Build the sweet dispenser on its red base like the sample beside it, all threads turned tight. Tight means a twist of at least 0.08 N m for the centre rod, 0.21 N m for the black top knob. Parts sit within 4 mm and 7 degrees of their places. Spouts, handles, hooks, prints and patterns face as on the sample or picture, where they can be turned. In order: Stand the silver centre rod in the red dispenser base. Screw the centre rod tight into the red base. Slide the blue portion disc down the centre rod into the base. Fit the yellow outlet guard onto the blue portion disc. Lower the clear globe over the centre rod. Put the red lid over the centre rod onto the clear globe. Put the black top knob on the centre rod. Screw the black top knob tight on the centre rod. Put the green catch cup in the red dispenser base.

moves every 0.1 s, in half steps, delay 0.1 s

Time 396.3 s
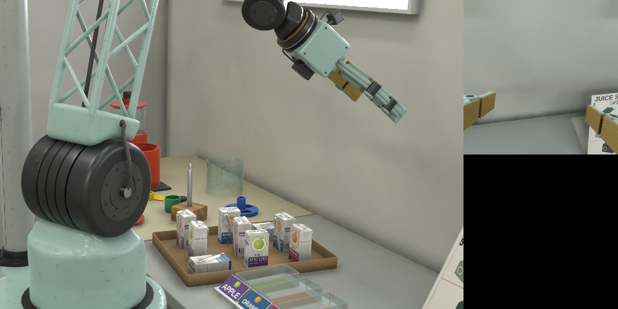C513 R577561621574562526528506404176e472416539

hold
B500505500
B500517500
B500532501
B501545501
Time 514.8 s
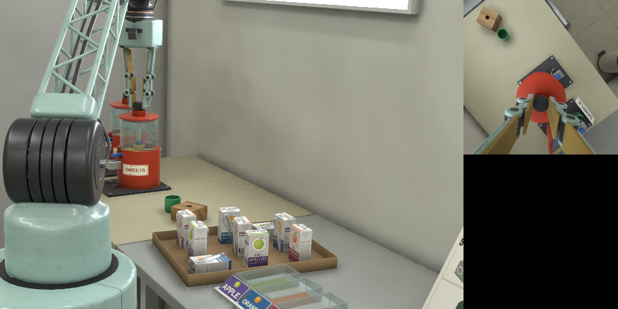C513 R431589790500600500409500542030e430492673

R500500497500584500500
R499500499499584499500
R499500499500584500500
R499500499500584500500
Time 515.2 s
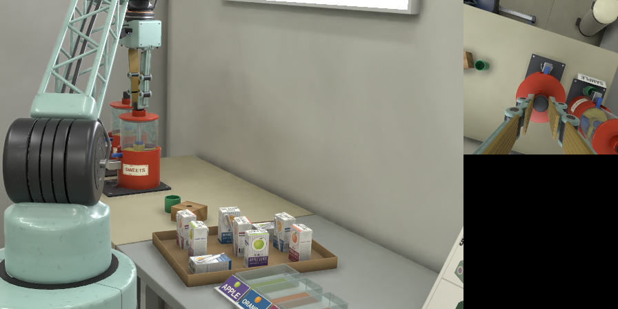C513 R431589790500600500450500587030e430492672

R499500499500584500500
R499502499499584501500
R499502499500584500500
R499502499500584500500
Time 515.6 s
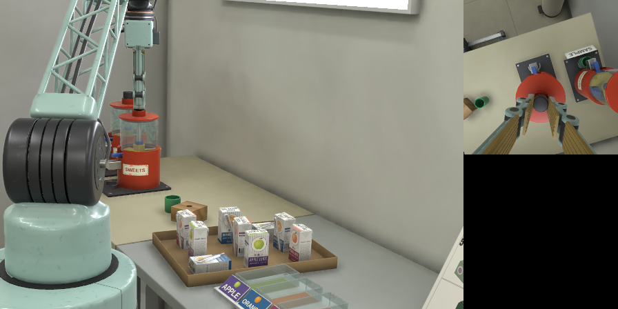C513 R432589790500600500508500600030e430492672

R499502499499584501500
R500502500499584501500
R499502501500584500500
R499502499500584500500
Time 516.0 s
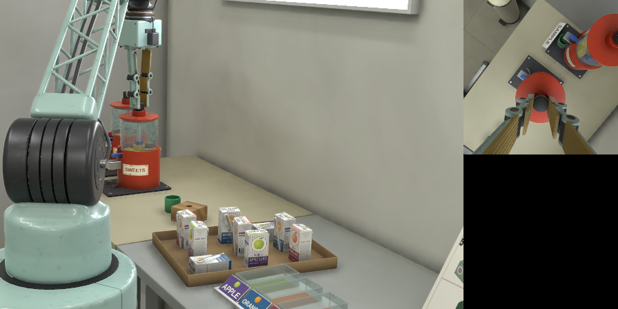C513 R431589790500600500564500577030e430492673

R499502499500584500500
R500502500500584500500
R500502500500560500500
R500502500500528500500
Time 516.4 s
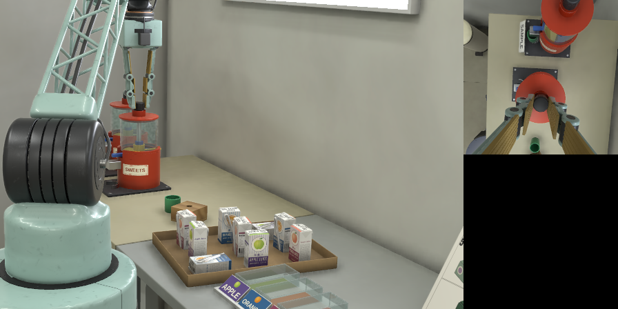C513 R431589790500600500596500528030e430492673

hold
hold
R500500500500500500514
hold
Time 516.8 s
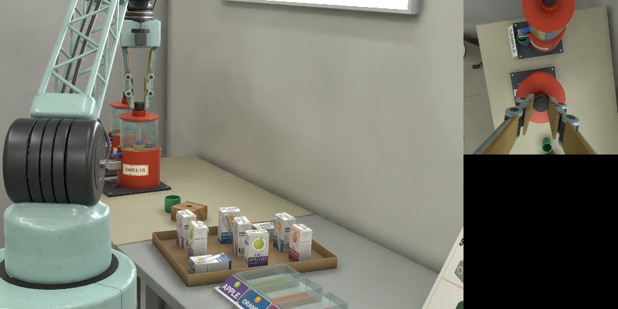C513 R431589790500600500597500522030e430492673

hold
hold
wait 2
R500500500500498500500
R500500500500474500500
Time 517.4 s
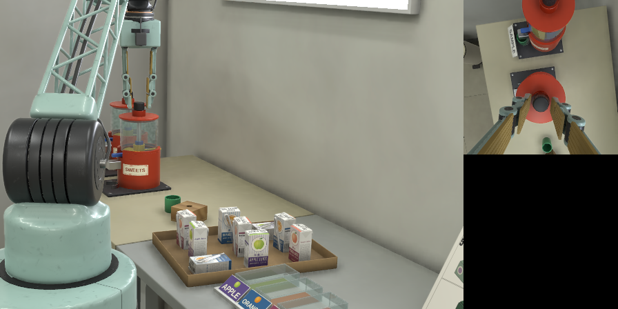C513 R431589790500600500597500523044e430492673

R500500500500442500500
R500500500500422500500
R500500500500416500500
R500500500500416500500
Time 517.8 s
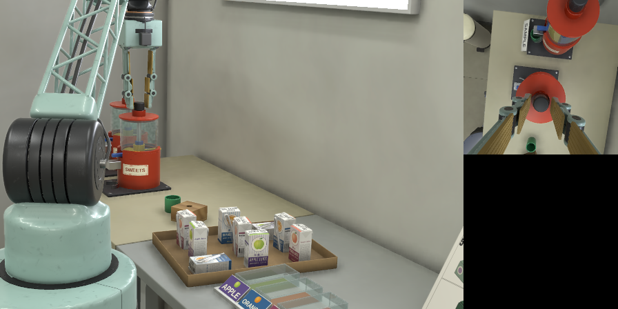C513 R431589790500600500580500560044e430492672

R500500500500416500500
R500500500500416500500
R500500500499416501500
R500500500500416500500
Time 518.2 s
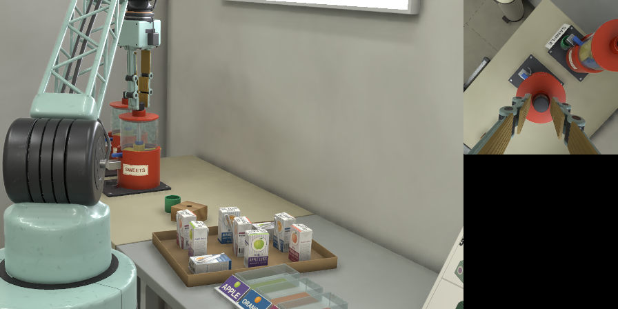C513 R431589790500600500531500595044e430492673

R501500501500416500500
R500500500500416500500
R500500503500416500500
R500502500500416500500
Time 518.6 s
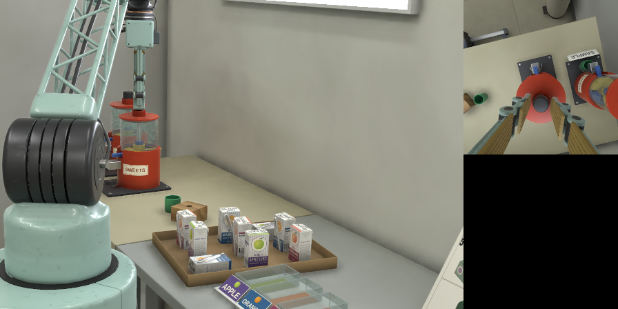C513 R431589790500600500471500596044e430492673

R499500499500416500500
R500500500500416500500
R500500500500416500500
R500500500500416500500
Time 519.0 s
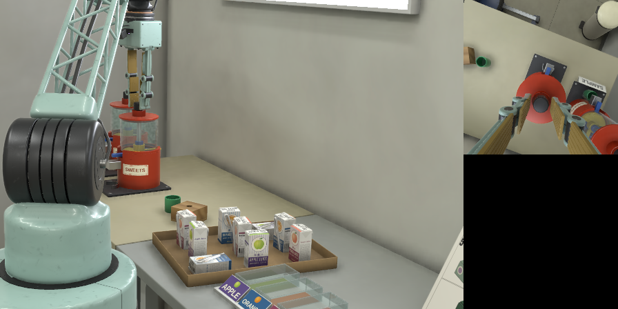C513 R431589790500600500422500562044e430492673

R500500500500416500500
R500500500500416500500
R500500500500416500500
R500500500500416500500
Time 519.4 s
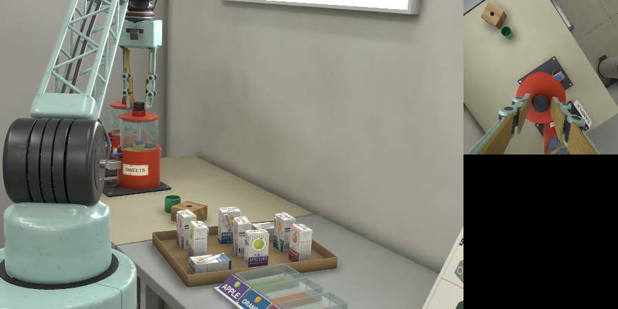C513 R431589790500600500400500506044e431492673

R500500500500416500500
R500500500500416500500
R500500500500416500500
R500500500500416500500
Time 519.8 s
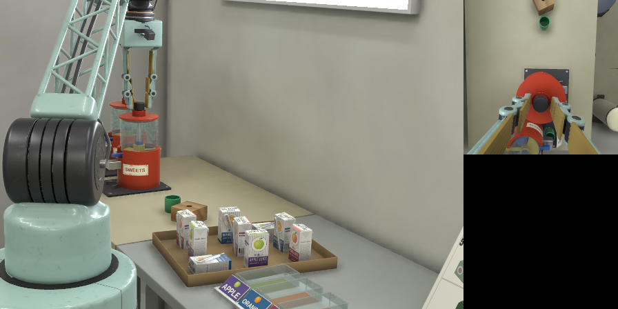C513 R431589790500600500414500448044e431493673

R500500500500416500500
R500500500500416500500
R500500500500416500500
R500500500501416499500
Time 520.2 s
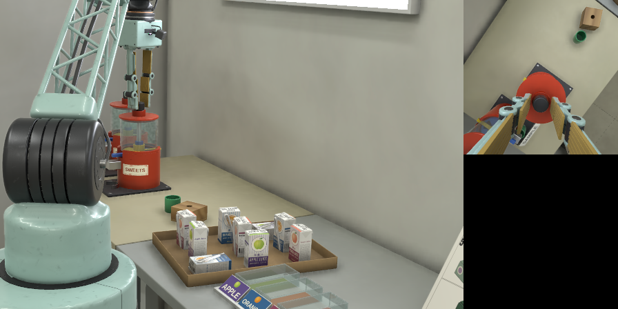C513 R431589790500600500459499409044e431493673

R500500500501416499500
R499500499500416500500
R500500500500416500500
R500500500500416500500
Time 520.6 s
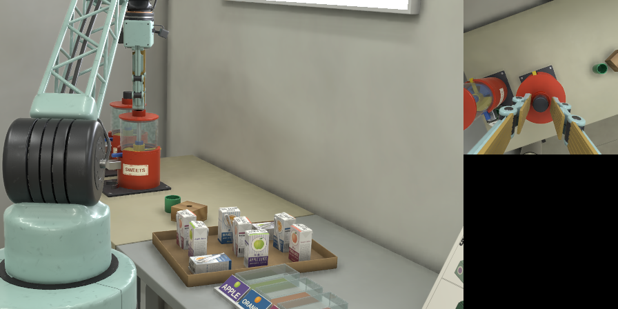C513 R431589790500600500519500402044e430492673

R500500500500416500500
R500500500500416500500
R500502500500416500500
R500498500500430500500
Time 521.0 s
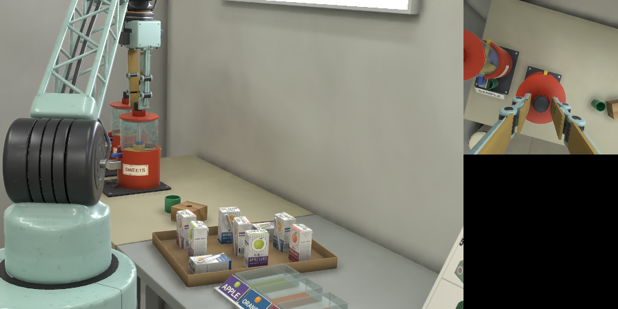C513 R431589790500600500572500430044e430492673

R500500500500460500500
hold
hold
hold
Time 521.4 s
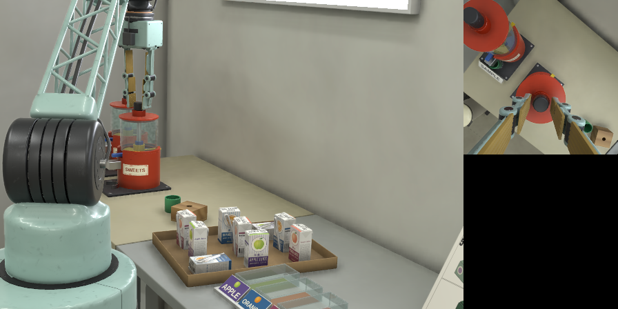C513 R431589790500600500587500451044e430492673

R500500500500500500460
R500500500500500500460
R500500500500500500460
R500500500500500500465
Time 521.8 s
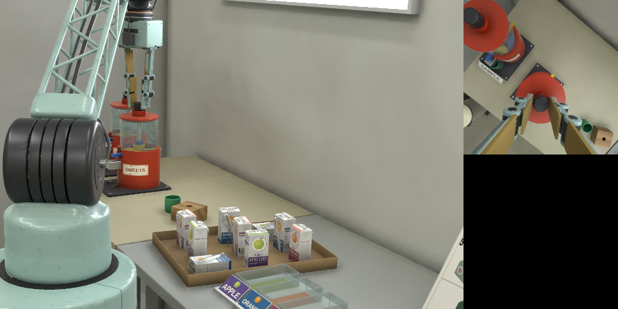C513 R431589790500600500587500451031e430492673

hold
hold
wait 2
R500500500500514500500
R500500500500546500500
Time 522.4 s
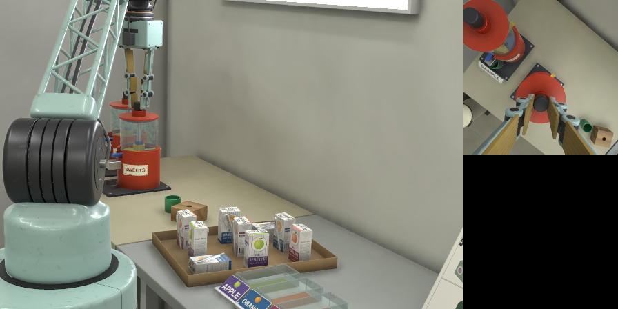C513 R431589790500600500585500448030e430492673

R500500500500572500500
R500500500500584500500
R500500500500586500500
R500500500500588500500
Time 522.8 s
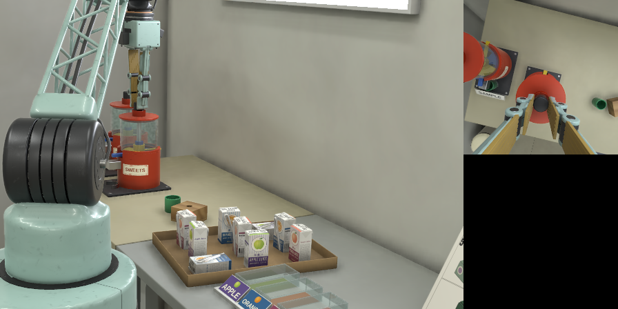C513 R431589790500600500544500410030e430492673

R500500500500586500500
R501500499500586500500
R501500499500586500500
R501500499500586500500
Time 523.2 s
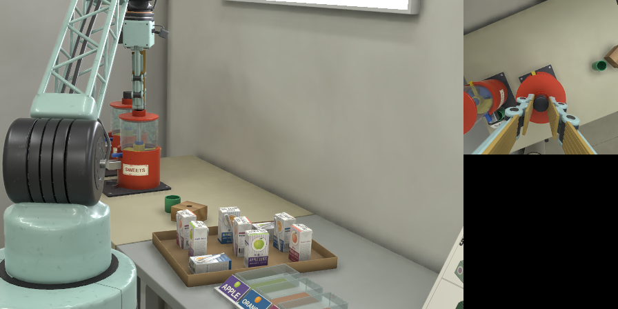C513 R431589790500600500483500401030e430492673

R501500499500586500500
R501500499500586500500
R501500499500586500500
R501500499500586500500
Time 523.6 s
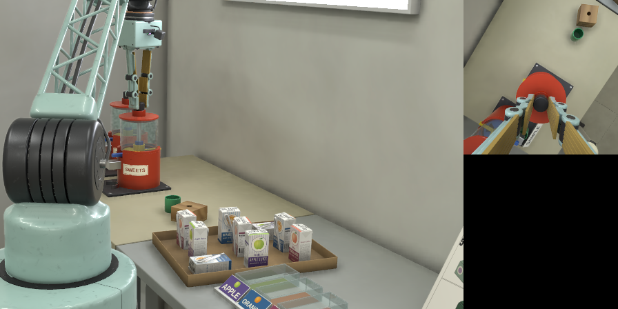C513 R431589790500600500429500429030e430492673

R501500499500586500500
R500500497500586500500
R500500497500586500500
R500500497500586500500
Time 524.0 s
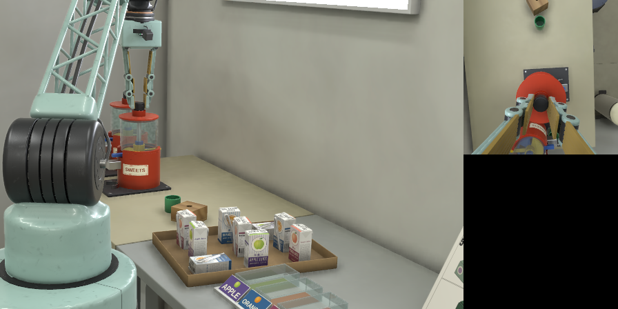C513 R431589790500600500401500484030e430492673

R500500497500588500500
R500500497499588499500
R500500497500586500500
R500500497500586500500
